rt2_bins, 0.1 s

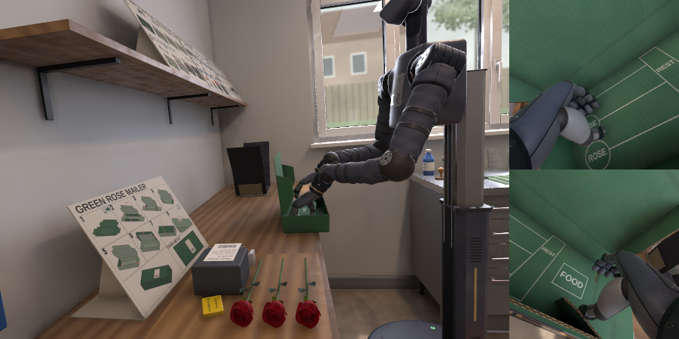R 469 -227 50, 10 0 -99, 99 -1 10, 68, tips 15 6 124, 21 89 125, 4 89 125, -12 90 121, -28 92 108. L 493 33 17, -1 -5 -100, -100 1 1, 31, tips 15 -23 125, 21 -70 125, 4 -69 125, -13 -70 122, -27 -72 109. Base. Camera 498 1214 393, 15 -98 -13, -99 -14 -8

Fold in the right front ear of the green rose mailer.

0 124 130 127 128 133 128 71 128 128 128 128 128 128 128 128 128 128 128 128 128 128 128 128 128 128 128 128 128 152 128 128 128 128 128 128 128 128 128 128 128 128 128 128 128 128 128 128
